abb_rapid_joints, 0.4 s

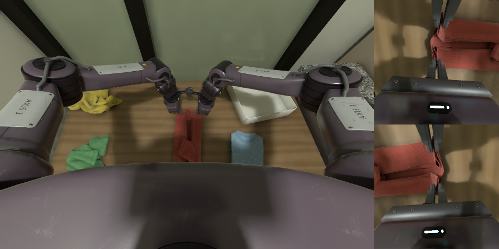R joints 72 23 -103 74 -55 -4 52, 516 -57 51, 4 22 -97, 100 -5 3, 7. L joints 75 19 -108 70 -53 2 49, 523 39 52, 1 -23 -97, -100 5 -3, 5. Torso joints 815. Base. Head 0 64. Camera 119 0 724, 43 0 -90, 0 -100 0
T_ROB_R: MoveAbsJ [72.4,23.1,-103.2,74.0,-54.7,-4.0,52.2], vmax, fine, tool0;
T_ROB_R: g_MoveTo 6.8;
T_ROB_L: MoveAbsJ [75.3,18.5,-107.8,70.1,-53.0,1.7,49.1], vmax, fine, tool0;
T_ROB_L: g_MoveTo 4.7;
Set_torso [815.1];
Set_base [0.0,0.0,0.0];
Set_head [0.1,64.1];

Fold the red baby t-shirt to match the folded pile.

T_ROB_R: MoveAbsJ [73.8,30.4,-101.8,90.9,-54.9,-13.4,58.2], vmax, fine, tool0;
T_ROB_R: g_MoveTo 7.6;
T_ROB_L: MoveAbsJ [77.5,27.2,-106.2,88.5,-52.5,-8.9,54.7], vmax, fine, tool0;
T_ROB_L: g_MoveTo 0.1;
Set_base [-0.2,0.1,0.0];
